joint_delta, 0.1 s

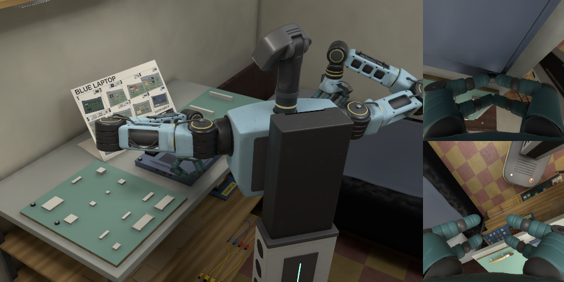R joints 105 84 -75 137 114 -109 -48, 300 -286 1036, 0 0 -100, -25 97 0, 34, tips 19 -25 110, 19 25 109, -19 25 109, -19 -25 110. L joints 88 73 -104 139 91 -95 133, 247 255 848, -32 15 -94, -40 -92 0, 6, tips 19 10 107, 19 -13 107, -19 -6 108, -19 5 108. Torso joints 636. Base. Camera -900 434 1740, 82 -19 -53, -23 -97 0

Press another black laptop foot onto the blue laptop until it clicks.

R502500502501503498502500t500500500i500501500m500501500r500500500 L517534513508524466466502t500502500i500498500m500498500r500502500 B500500500
